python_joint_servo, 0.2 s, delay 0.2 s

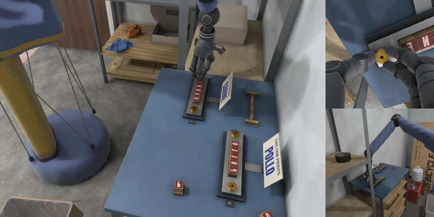R joints -41 124 9 110 -47 12 -72, 627 -593 50, 0 1 -100, -93 -36 0, 13, tips 0 -18 175, 15 19 177, -15 17 176. Torso joints 681. Base. Camera 34 -1345 761, 33 63 -70, 88 -47 -1
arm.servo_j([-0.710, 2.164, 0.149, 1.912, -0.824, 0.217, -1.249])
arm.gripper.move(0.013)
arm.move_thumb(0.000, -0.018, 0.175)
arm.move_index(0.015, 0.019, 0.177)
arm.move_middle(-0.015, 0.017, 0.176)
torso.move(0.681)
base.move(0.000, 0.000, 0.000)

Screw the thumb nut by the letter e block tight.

arm.servo_j([-0.740, 2.092, 0.250, 1.904, -0.931, 0.182, -0.493])
arm.gripper.move(0.000)
arm.move_thumb(0.000, 0.009, 0.161)
arm.move_index(0.015, -0.004, 0.167)
arm.move_middle(-0.015, -0.002, 0.168)
base.move(0.000, 0.000, -0.001)
